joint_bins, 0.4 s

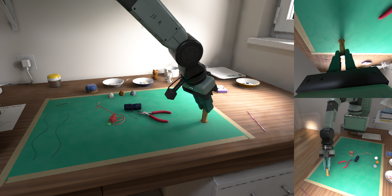R joints 10 75 16 60 -4 19 -25, 730 -11 58, 48 18 -86, -34 94 0, 17. Camera 411 -501 327, 22 89 -40, 97 -24 -1

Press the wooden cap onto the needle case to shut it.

127 127 127 128 128 130 129 91
